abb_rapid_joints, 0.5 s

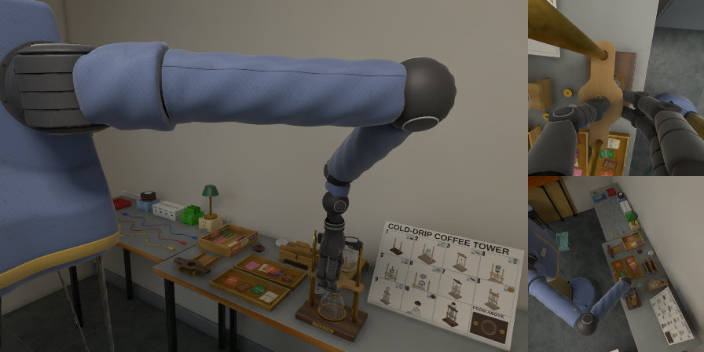R joints 94 46 -124 101 -58 -6 -49, 734 -343 153, 4 -1 -100, -98 -22 -4, 12, tips 0 -18 177, 15 16 178, -15 16 177. Torso joints 903. Base. Camera -112 -856 735, 70 67 -25, 70 -71 2
MoveAbsJ [93.9,46.2,-123.7,101.2,-58.0,-5.5,-49.4], vmax, fine, tool0;
g_MoveTo 12.2;
Set_thumb [0.0,-18.3,176.7];
Set_index [15.2,16.3,178.0];
Set_middle [-15.2,16.3,177.5];
Set_torso [903.1];
Set_base [0.0,0.0,0.0];

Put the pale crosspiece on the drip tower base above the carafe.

MoveAbsJ [93.6,46.2,-123.7,101.0,-57.8,-5.7,-49.4], vmax, fine, tool0;
g_MoveTo 9.5;
Set_thumb [0.0,-19.4,176.7];
Set_index [15.2,17.4,178.0];
Set_middle [-15.2,17.4,177.5];
